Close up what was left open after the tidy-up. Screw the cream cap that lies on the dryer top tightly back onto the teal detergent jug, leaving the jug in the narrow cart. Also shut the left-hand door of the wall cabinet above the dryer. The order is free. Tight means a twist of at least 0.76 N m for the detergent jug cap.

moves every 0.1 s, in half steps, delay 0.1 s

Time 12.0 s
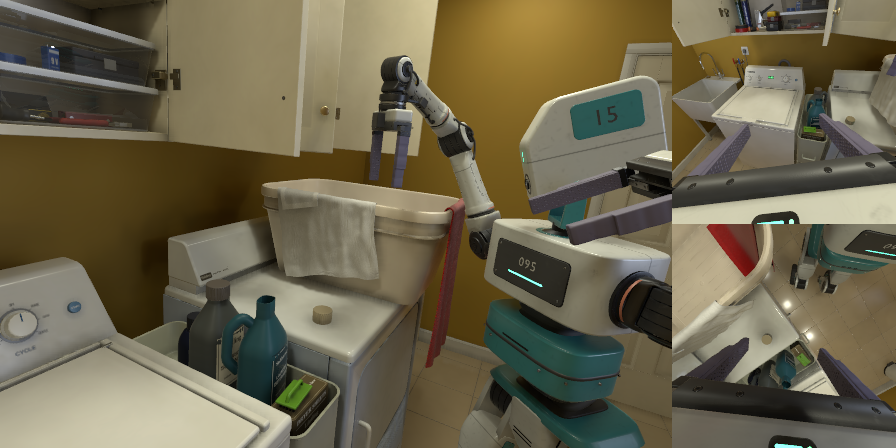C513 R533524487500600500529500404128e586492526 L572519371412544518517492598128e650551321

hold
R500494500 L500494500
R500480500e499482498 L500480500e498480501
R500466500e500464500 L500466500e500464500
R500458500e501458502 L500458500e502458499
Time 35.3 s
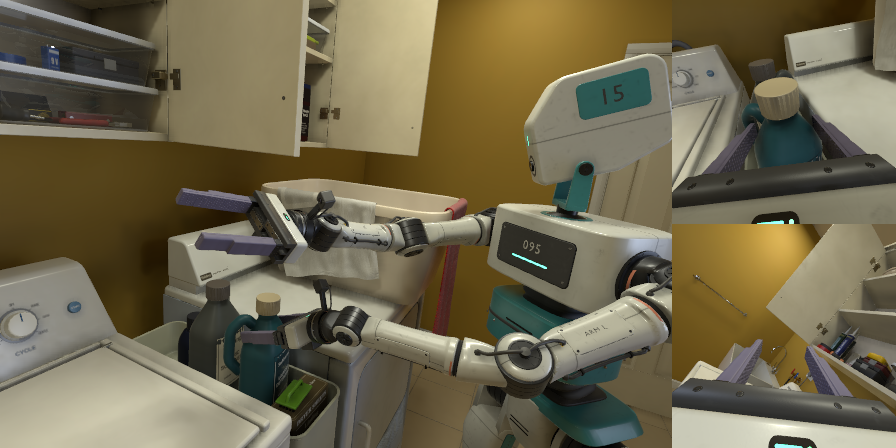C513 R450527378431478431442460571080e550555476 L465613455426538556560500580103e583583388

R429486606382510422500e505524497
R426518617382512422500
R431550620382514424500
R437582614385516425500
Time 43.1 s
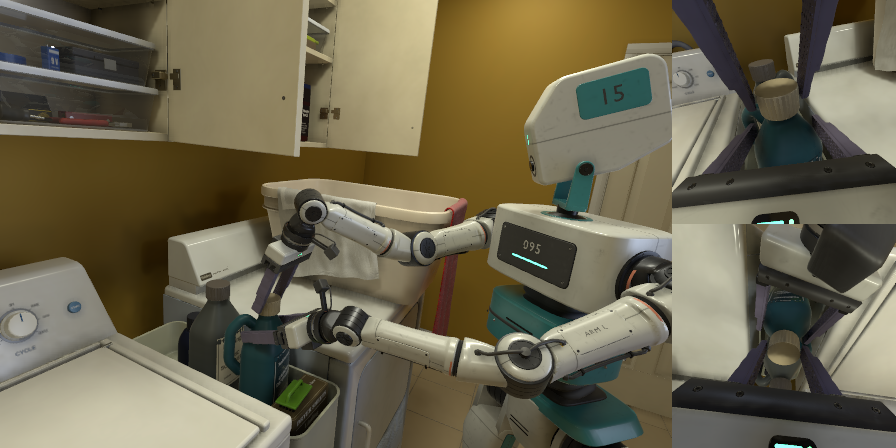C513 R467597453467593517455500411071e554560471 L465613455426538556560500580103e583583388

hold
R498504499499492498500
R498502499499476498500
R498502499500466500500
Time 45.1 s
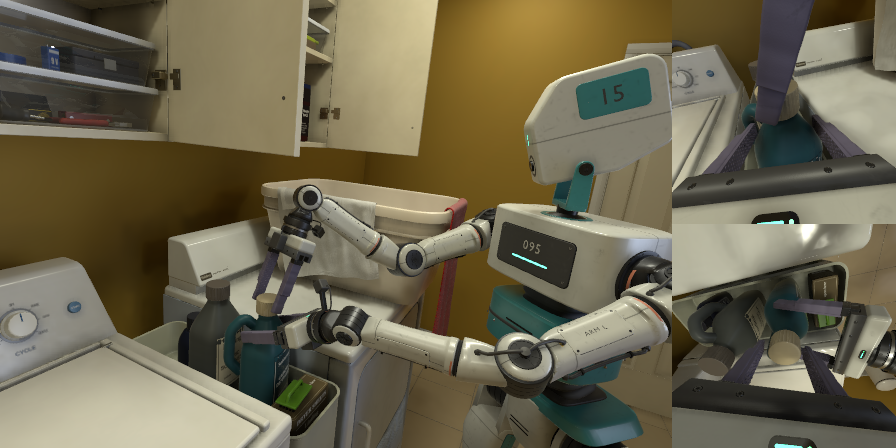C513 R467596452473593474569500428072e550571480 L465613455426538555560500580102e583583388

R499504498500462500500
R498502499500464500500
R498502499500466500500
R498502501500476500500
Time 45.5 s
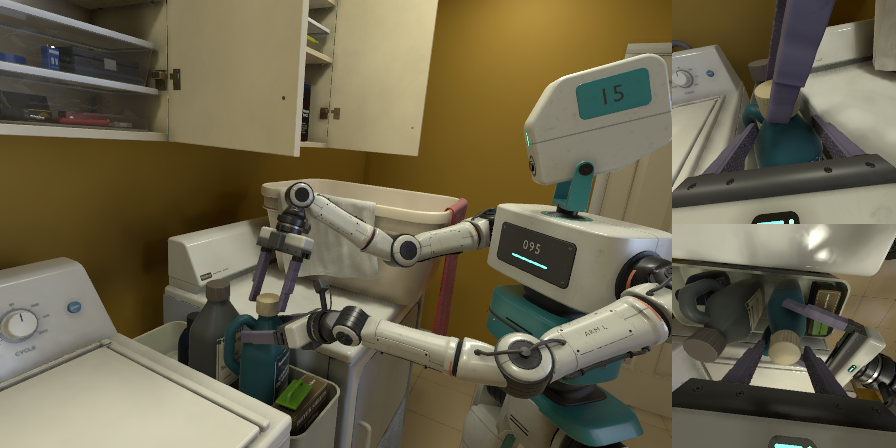C513 R468596451481593468587501451072e547566484 L465613455426538555560500580102e583583388

R498504501500490500500
hold
hold
R498502501500500500460
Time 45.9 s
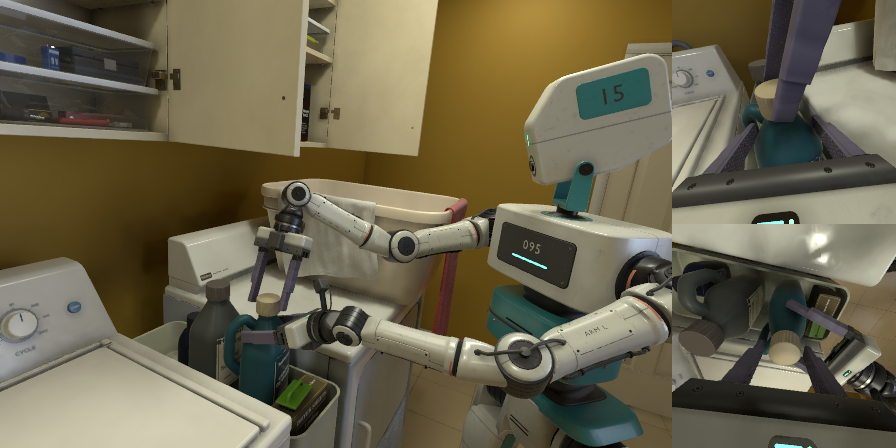C513 R468597452484593467591501458072e546564486 L465613455426538555560500580102e583583388

R498502501500500500460
R498504499499500498460
R496504499499500498460
R494504500500500500490
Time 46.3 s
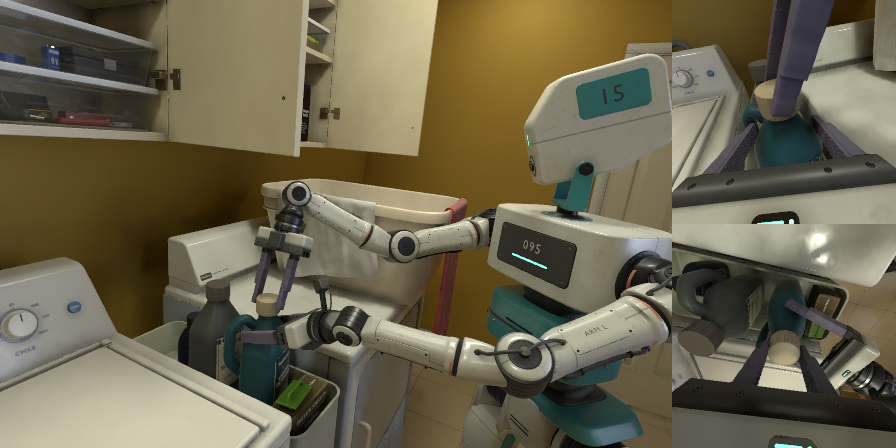C513 R468596451484593467591501458054e546564486 L465613455426538555560500580102e583583388

R494504500500500500490
R494504500500508500490
R494504500500524500500
R494504500500536500500
R492504502500538500500
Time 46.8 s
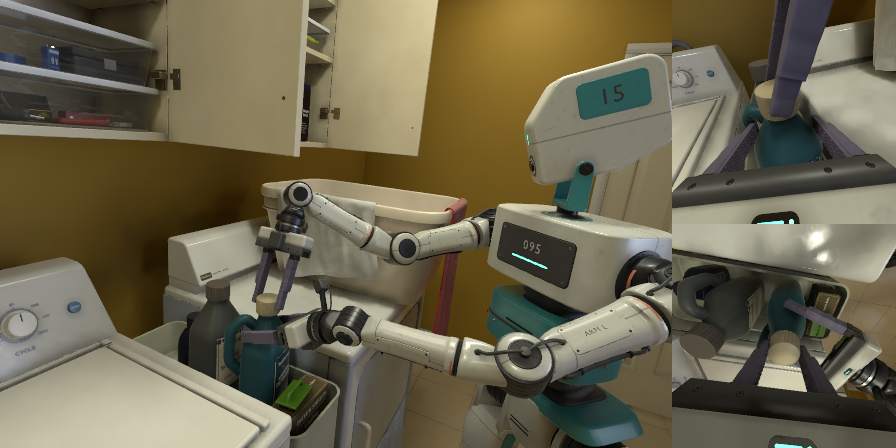C513 R468596452481593468587501451054e547566485 L465613455426538555560500580102e583583388

R492504502500540500500 L503532495
R492504502500540500500
R492504502500540500500
R492504502500540500500
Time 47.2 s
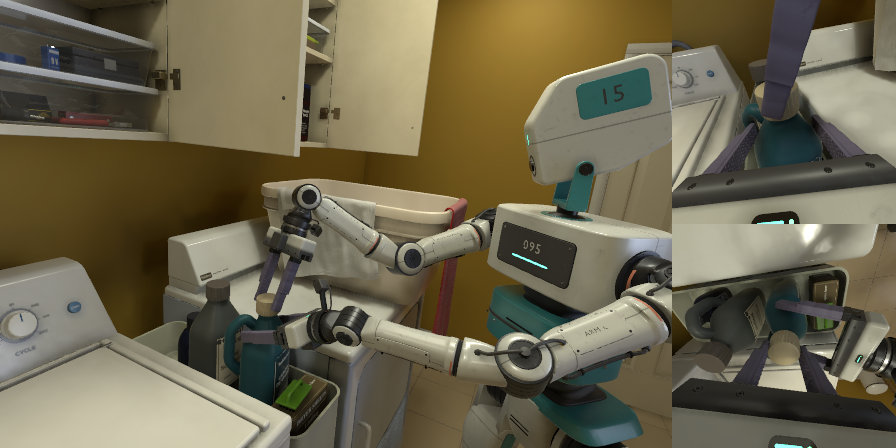C513 R468596452473593475570501428054e550571481 L465613455426538556560500580102e583583388

R492504502500540500500
R492504502500540500500
R492504502500542500500e512498476
R492504502500542500500
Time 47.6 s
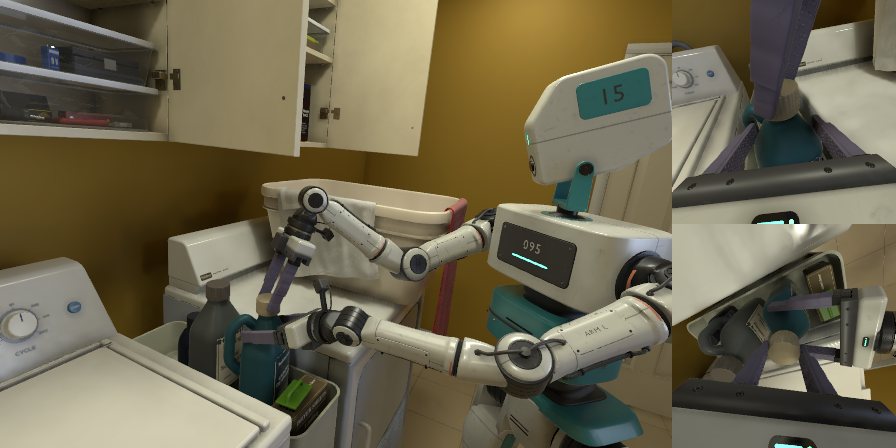C513 R468596452467593484546501411054e552573477 L465613455426538556560500580102e583583388

R492504502500540500500
R492504502500540500500
R494504502500540500500
R494504502500540500500
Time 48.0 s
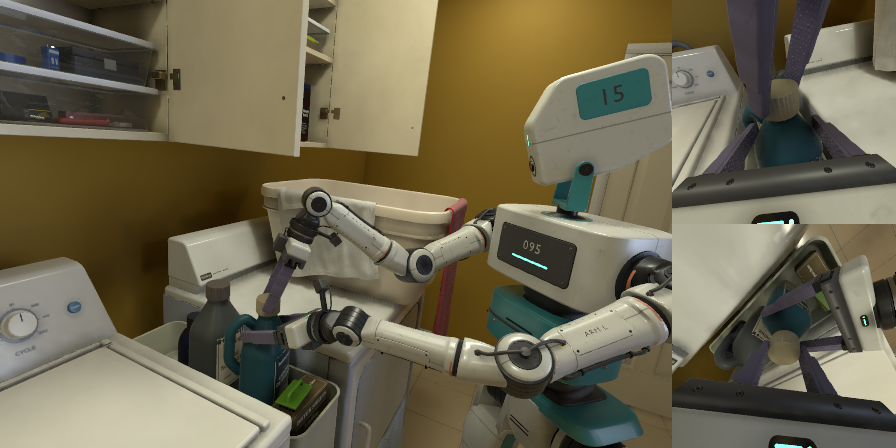C513 R467597452463593494517501401053e555572473 L465613455426538556560500580102e583583388

R494504502500540500500
R494504502500540500500
R494504502500540500500
R494504502500540500500
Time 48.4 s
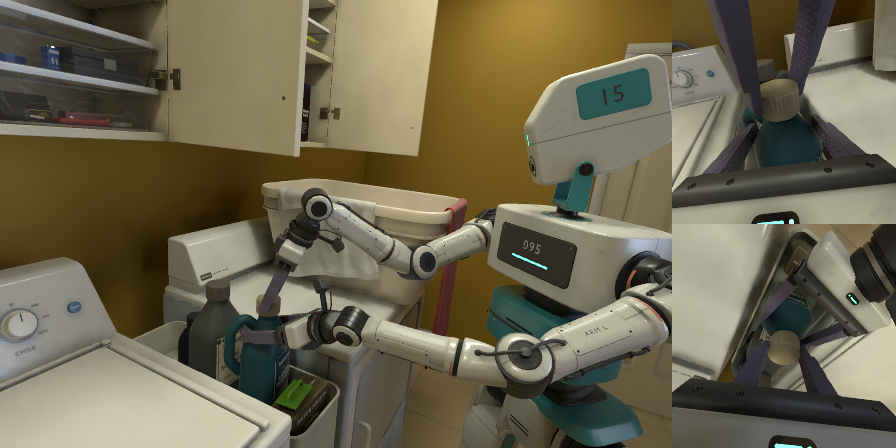C513 R468597453463593506487501401053e555569471 L465613455426538556560500580102e583583388

R495504503500538500500
R495504503500534500500
R494504502500526500500
hold
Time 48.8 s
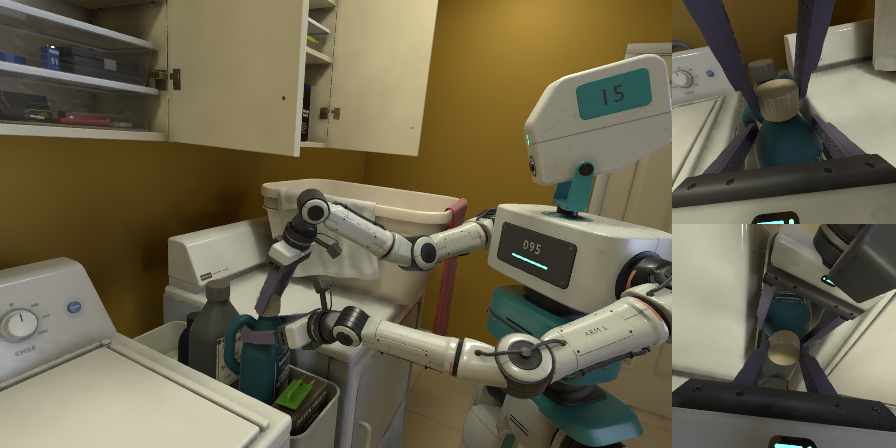C513 R468597453466593515460501408053e554562470 L465613455426538556560500580102e583583388

hold
hold
R494502502500502500518
hold
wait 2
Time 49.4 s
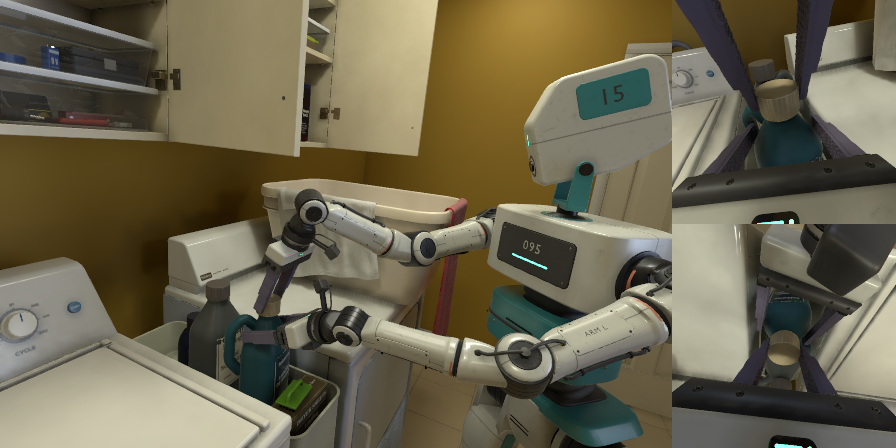C513 R468597453467593517455501411053e554560470 L465613455426538556560500580102e583583388

hold
hold
R496504499500492500500
R496504499500476500500
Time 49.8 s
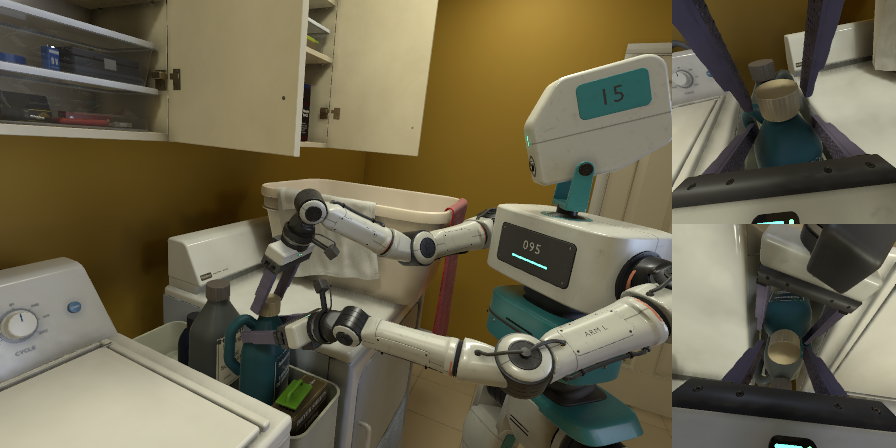C513 R467597453467593517455500410071e554560471 L465613455426538556560500580102e583583388

R498504499499466498500
R496502499499462498500
R496502499500462500500
R498504499500462500500
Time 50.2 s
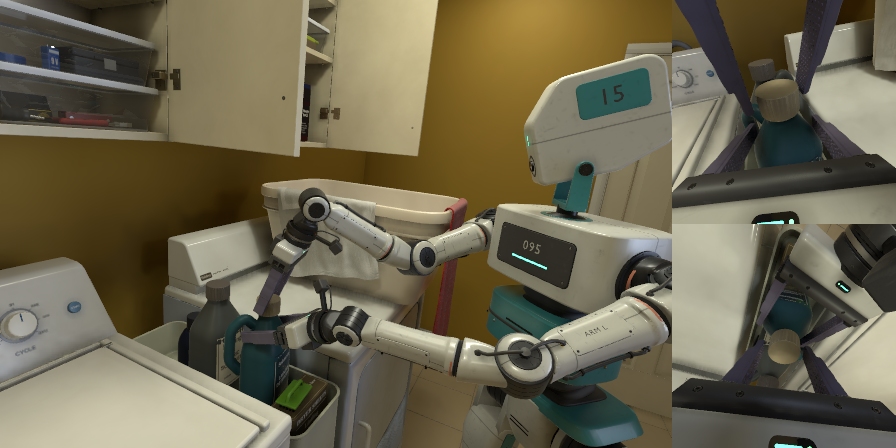C513 R467597453464593508480500402071e555566471 L465613455426538556560500580102e583583388

R498504499500462500500
R496504499500462500500
R498504499502462499500
R498502499501462498500
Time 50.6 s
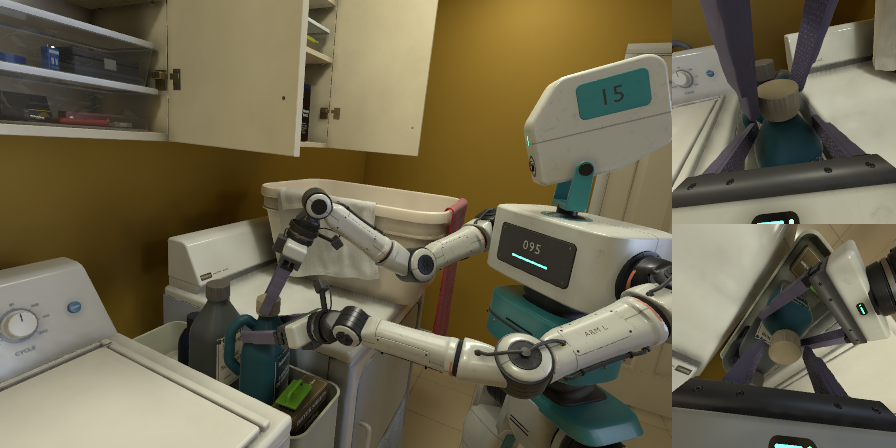C513 R467597453463593497510500400071e555571472 L465613455426538555560500580102e583583388

R497504497499462498500
R498504499500462500500
R498504499500462500500
R498502499500462500500
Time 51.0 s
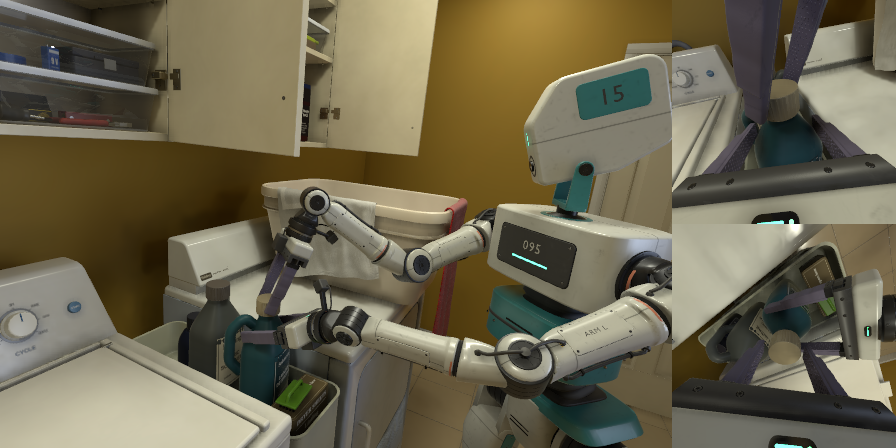C513 R467597452465593486538501408071e554572475 L465613455426538555560500580102e583583388

R498502499500462500500
R498504499499462498500
R498504499499462498500
R498502499500462500500
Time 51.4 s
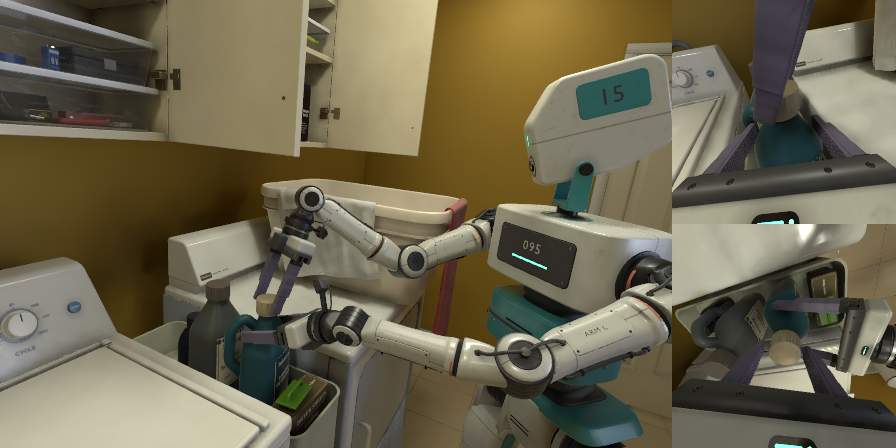C513 R467597452471593477564500423071e551571479 L465613455426538555560500580102e583583388

R498502499500462500500
R498502501500462500500
R498502501500464500500
R499504498500466500500
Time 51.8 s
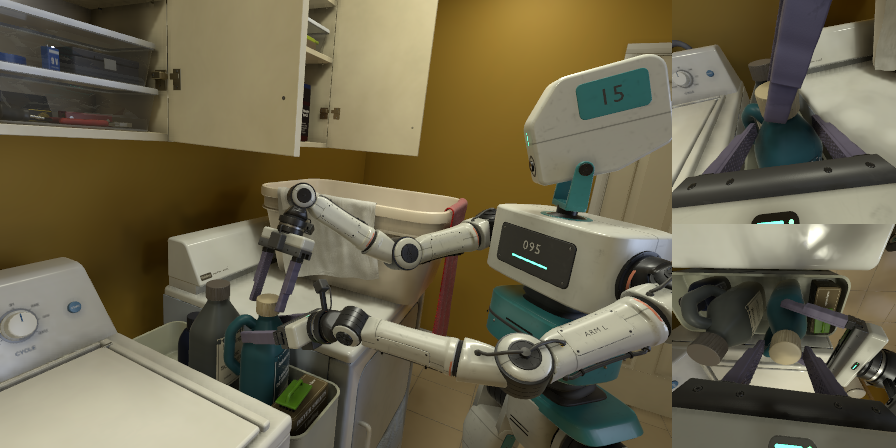C513 R468597452479593469584501445071e548568483 L465613455426538555560500580102e583583388

R498502499500476500500
R498504501500490500500
hold
hold
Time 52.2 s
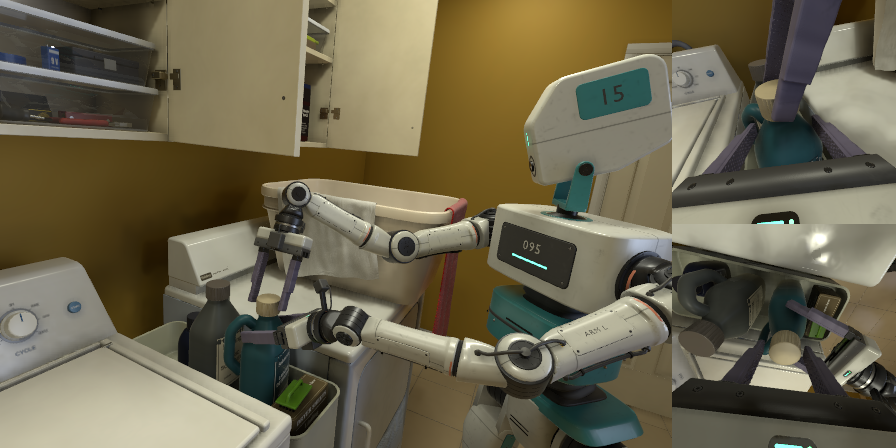C513 R468597452484593467591501458071e546564486 L465613455426538555560500580102e583583388

R496502499499500498460
R496502499499500498460
R496502501500500500460
hold
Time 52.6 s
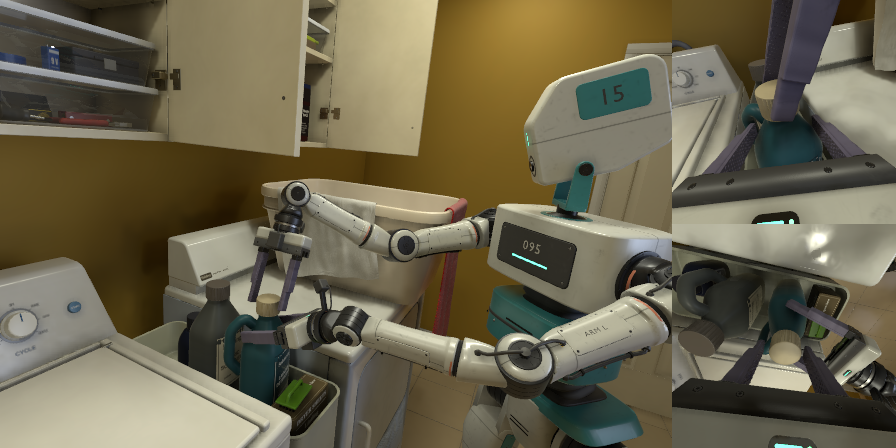C513 R468596451484593466591500458071e546563486 L465613455426538555560500580102e583583388

hold
R494504502500502500460
R494504502500500500490
R494504502500500500490
R494504502500500500490
